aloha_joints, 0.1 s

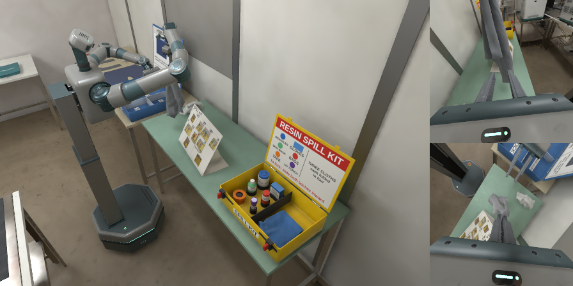R joints 108 30 -75 99 -69 101 -40, 560 -90 1363, 2 16 -99, 90 42 9, 3. L joints 86 59 -98 119 -50 31 -56, 531 89 1168, 6 -88 -48, -100 -7 0, 36. Torso joints 854. Base. Camera -166 -1659 2094, 43 65 -63, 82 -57 -4
[1.508, 1.022, -1.711, 2.069, -0.868, 0.541, -0.974, 0.28, 1.876, 0.522, -1.308, 1.728, -1.203, 1.761, -0.701, 0.02, 0.854, 0.000, 0.000, 0.000]

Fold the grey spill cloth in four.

[1.492, 0.995, -1.684, 2.054, -0.840, 0.551, -0.999, 0.28, 1.863, 0.511, -1.300, 1.686, -1.198, 1.775, -0.900, 0.05, 0.854, 0.000, 0.000, 0.000]
